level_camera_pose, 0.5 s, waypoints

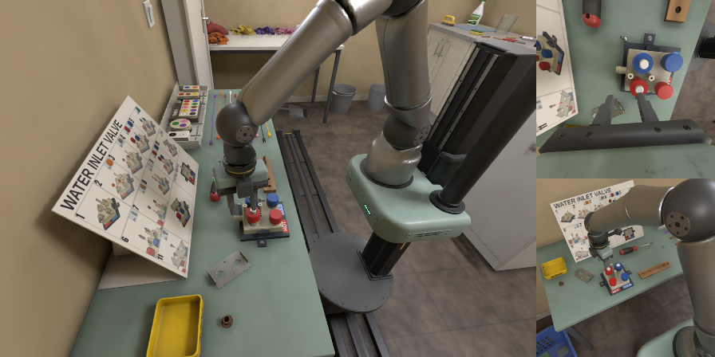R -49 451 396, 0 100 0, 95 0 30, 40. Base. Camera 1379, 2 67 74, 100 -3 0
R488613349500600500595500530040 B500500500

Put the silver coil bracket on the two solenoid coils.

R481621327500600500582500557040 B500499500
